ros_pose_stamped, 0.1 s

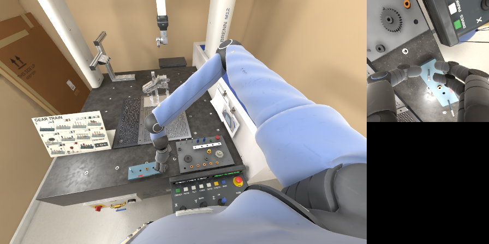R 488 -15 94, 1 0 -100, -79 61 0, 25, tips 0 -25 159, 15 23 160, -15 22 160. Base. Camera 133 -27 869, 63 -19 -75, -28 -96 0
pose: {position: {x: 0.4884, y: -0.0154, z: 0.0936}, orientation: {x: -0.441, y: 0.898, z: 0.001, w: 0.004}}
gripper: {position: 0.0246}
thumb: {thumb_x: 0.0000, thumb_y: -0.0246, thumb_z: 0.1587}
index: {index_x: 0.0152, index_y: 0.0229, index_z: 0.1597}
middle: {middle_x: -0.0152, middle_y: 0.0222, middle_z: 0.1602}
base: {forward: 0.0000, left: 0.0000, turn_left: 0.000}

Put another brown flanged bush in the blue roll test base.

pose: {position: {x: 0.4800, y: -0.0544, z: 0.0934}, orientation: {x: -0.365, y: 0.931, z: 0.000, w: 0.002}}
gripper: {position: 0.0245}
thumb: {thumb_x: 0.0000, thumb_y: -0.0245, thumb_z: 0.1587}
index: {index_x: 0.0152, index_y: 0.0230, index_z: 0.1596}
middle: {middle_x: -0.0152, middle_y: 0.0220, middle_z: 0.1602}
base: {forward: 0.0000, left: -0.0001, turn_left: 0.000}
